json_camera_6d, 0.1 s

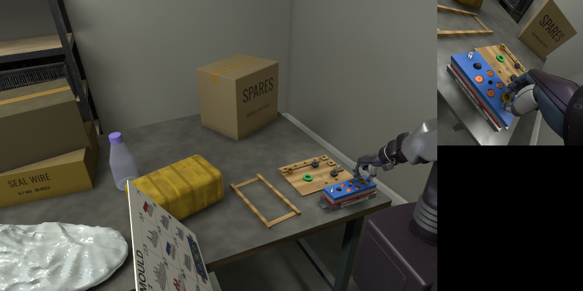R 485 115 1044, 3 85 52, -57 -41 71, 14, tips 12 27 104, 19 55 105, 5 52 105, -9 36 47, -18 35 43. Base. Camera 741, -7 -85 -52
{"arm": {"position": [0.485, 0.115, 1.044], "rotation": [-0.819, 0.318, -0.478, -0.573, -0.414, 0.707], "gripper": 0.014, "thumb": [0.012, 0.027, 0.104], "index": [0.019, 0.055, 0.105], "middle": [0.005, 0.052, 0.105], "ring": [-0.009, 0.036, 0.047], "little": [-0.018, 0.035, 0.043]}, "base": [0.000, 0.000, 0.000]}

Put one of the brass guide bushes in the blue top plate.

{"arm": {"position": [0.485, 0.116, 1.044], "rotation": [-0.819, 0.318, -0.478, -0.573, -0.414, 0.707], "gripper": 0.001, "thumb": [0.014, 0.040, 0.100], "index": [0.018, 0.045, 0.102], "middle": [0.005, 0.048, 0.104], "ring": [-0.009, 0.036, 0.047], "little": [-0.018, 0.034, 0.044]}, "base": [0.000, 0.000, 0.000]}
